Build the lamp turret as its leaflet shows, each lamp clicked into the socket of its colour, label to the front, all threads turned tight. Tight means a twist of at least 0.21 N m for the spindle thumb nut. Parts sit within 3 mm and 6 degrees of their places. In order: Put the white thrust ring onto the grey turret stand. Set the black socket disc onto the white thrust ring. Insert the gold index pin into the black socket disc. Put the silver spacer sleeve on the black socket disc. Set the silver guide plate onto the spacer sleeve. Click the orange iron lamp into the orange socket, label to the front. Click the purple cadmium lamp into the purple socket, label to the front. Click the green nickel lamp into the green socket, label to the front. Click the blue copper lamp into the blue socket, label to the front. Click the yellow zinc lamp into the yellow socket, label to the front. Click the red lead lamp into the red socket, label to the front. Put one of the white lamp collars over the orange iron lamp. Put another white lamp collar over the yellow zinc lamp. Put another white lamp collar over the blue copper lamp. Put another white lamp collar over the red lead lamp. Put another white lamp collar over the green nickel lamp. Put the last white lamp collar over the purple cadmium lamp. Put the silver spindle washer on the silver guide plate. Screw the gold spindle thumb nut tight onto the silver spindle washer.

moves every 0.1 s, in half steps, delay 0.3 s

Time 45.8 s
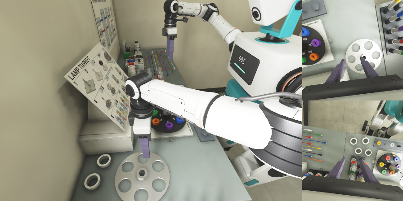C536 R527576470500600500507500400060e591521509 L490616329501600501499501400062e546539280

L491520478
L496512491500498500500
L499506498
L500502500
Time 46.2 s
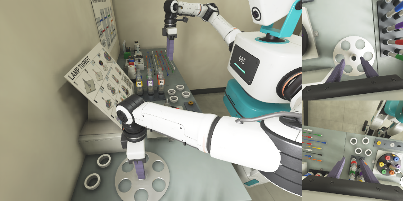C536 R527576470500600500507500400060e591521509 L486623319501600500506500400062e547542278

hold
hold
L500514500
L501526502
L501532502
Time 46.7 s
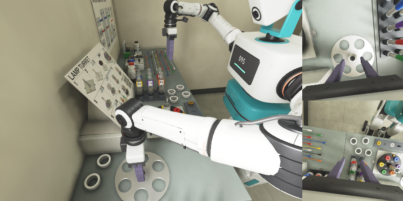C536 R527576470500600500507500400060e591521509 L486624319501600500507500400062e547543278

L500532500
L502526499
L500516500
L500508500
